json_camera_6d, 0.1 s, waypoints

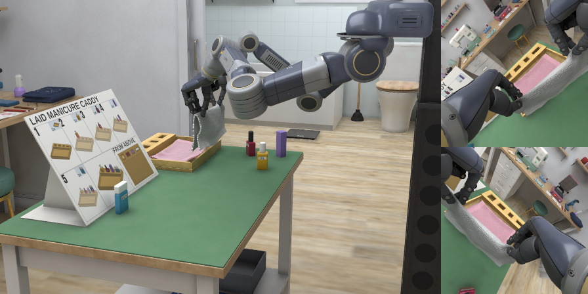R -22 -155 1950, -1 97 23, -99 -3 10, 0, tips 16 30 124, 25 47 125, 3 45 124, -10 43 56, -22 42 51. L -72 -111 1797, 2 95 30, 87 13 -47, 1, tips 15 -30 125, 25 -46 124, 8 -46 125, -10 -43 56, -22 -42 51. Base. Camera 556, -1 -96 -27
{"right": {"position": [-0.022, -0.155, 1.950], "rotation": [-0.109, 0.225, -0.968, -0.994, -0.031, 0.105], "gripper": 0.000, "thumb": [0.016, 0.030, 0.124], "index": [0.025, 0.047, 0.125], "middle": [0.003, 0.045, 0.124], "ring": [-0.010, 0.043, 0.056], "little": [-0.022, 0.042, 0.051]}, "left": {"position": [-0.072, -0.111, 1.797], "rotation": [0.490, -0.272, 0.828, 0.871, 0.128, -0.474], "gripper": 0.001, "thumb": [0.015, -0.030, 0.125], "index": [0.025, -0.046, 0.124], "middle": [0.008, -0.046, 0.125], "ring": [-0.010, -0.043, 0.056], "little": [-0.022, -0.042, 0.051]}, "base": [0.000, 0.000, 0.000]}

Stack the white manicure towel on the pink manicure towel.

{"right": {"position": [-0.021, -0.156, 1.951], "rotation": [-0.109, 0.225, -0.968, -0.994, -0.031, 0.105], "gripper": 0.000, "thumb": [0.017, 0.052, 0.117], "index": [0.020, 0.038, 0.120], "middle": [0.005, 0.037, 0.119], "ring": [-0.010, 0.044, 0.055], "little": [-0.021, 0.042, 0.051]}, "left": {"position": [-0.073, -0.111, 1.798], "rotation": [0.491, -0.273, 0.827, 0.871, 0.132, -0.473], "gripper": 0.000, "thumb": [0.017, -0.054, 0.116], "index": [0.021, -0.038, 0.120], "middle": [0.005, -0.038, 0.120], "ring": [-0.010, -0.044, 0.056], "little": [-0.021, -0.041, 0.052]}, "base": [0.000, 0.000, 0.000]}
